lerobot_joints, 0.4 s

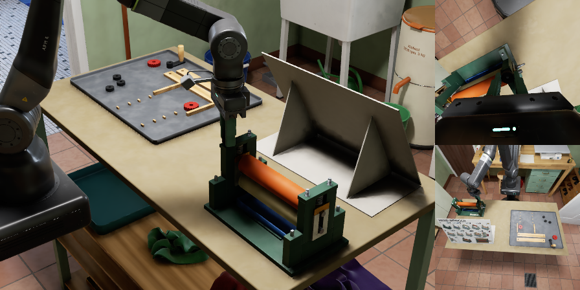R joints 32 31 85 0 64 168, 435 -311 187, 0 0 -100, 34 94 0, 27. Torso joints 499. Base. Camera -288 -1276 890, 50 70 -51, 81 -59 -1
{"j1.pos": 31.8, "j2.pos": 31.2, "j3.pos": 84.7, "j4.pos": -0.2, "j5.pos": 64.2, "j6.pos": 168.1, "grip.pos": 24, "t1.pos": 498.9, "forward.pos": 0.0, "left.pos": 0.0, "turn_left.pos": 0.0}

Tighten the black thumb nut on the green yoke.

{"j1.pos": 31.8, "j2.pos": 31.1, "j3.pos": 84.7, "j4.pos": -0.1, "j5.pos": 64.3, "j6.pos": 166.1, "grip.pos": 38, "t1.pos": 498.9, "forward.pos": 0.0, "left.pos": 0.1, "turn_left.pos": 0.0}
